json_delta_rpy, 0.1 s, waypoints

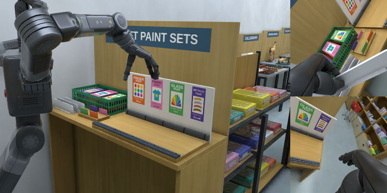R 380 -325 406, 0 0 -100, 100 0 0, 96, tips 15 -12 123, 21 106 124, 4 106 125, -13 107 122, -28 104 102. L 105 567 284, -1 5 -100, -100 8 1, 0, tips 15 -41 124, 16 -54 126, 7 -45 63, -10 -43 56, -22 -42 51. Base. Camera -27 -1303 613, 39 88 -26, 92 -40 2

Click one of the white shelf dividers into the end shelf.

{"right": {"position": {"x": 1.5, "y": -0.1, "z": -0.3}, "rotation": {"roll": 0.0, "pitch": 0.2, "yaw": 0.0}}, "left": {"position": {"x": 1.5, "y": -0.2, "z": 0.1}, "rotation": {"roll": 0.0, "pitch": 0.1, "yaw": 0.0}, "thumb": {"thumb_x": 4.6, "thumb_y": -23.1, "thumb_z": -10.0}, "index": {"index_x": 3.9, "index_y": 22.1, "index_z": -10.5}, "middle": {"middle_x": -0.1, "middle_y": 1.1, "middle_z": 1.1}, "ring": {"ring_x": -0.3, "ring_y": 0.6, "ring_z": 0.2}, "little": {"little_x": 0.4, "little_y": 0.0, "little_z": 0.0}}, "base": {"forward": 11.4, "left": -5.7, "turn_left": -5.6}}
